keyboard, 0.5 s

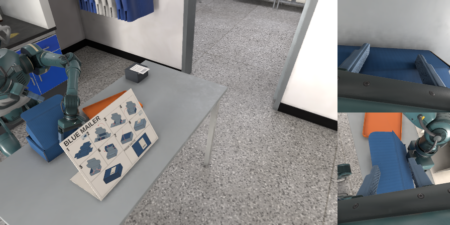R -597 701 910, 60 74 31, 74 -35 -58, 56. L -482 909 846, -19 95 -23, -60 -30 -74, 89. Base. Camera 964, 0 66 76, 100 0 0

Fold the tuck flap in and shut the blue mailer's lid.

R> a7 f41 w4 q1
